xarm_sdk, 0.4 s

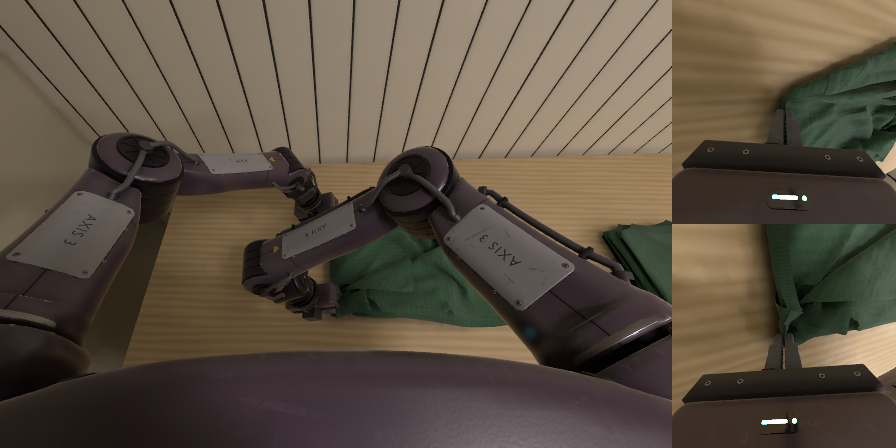R 316 16 27, 1 -37 -93, 0 -93 37, 3. L 561 16 26, -1 -38 -93, 0 -93 38, 2. Base. Head 0 58. Camera 126 1 737, 53 0 -85, 0 -100 0
right.set_servo_cartesian([315.8, 16.3, 27.3, 158.1, -0.3, 0.3])
right.set_gripper_position(26)
left.set_servo_cartesian([561.2, 16.3, 26.3, 157.8, 0.4, 0.0])
left.set_gripper_position(14)
base.move(0.0, 0.0, 0.0)
head.move(-0.1, 58.0)

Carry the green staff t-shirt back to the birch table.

right.set_servo_cartesian([315.6, 18.0, 27.3, 158.8, -0.2, 0.4])
right.set_gripper_position(181)
left.set_servo_cartesian([560.4, 18.3, 26.2, 158.7, -0.1, -0.1])
left.set_gripper_position(180)
base.move(0.0, 0.1, 0.0)
head.move(-0.3, 57.9)
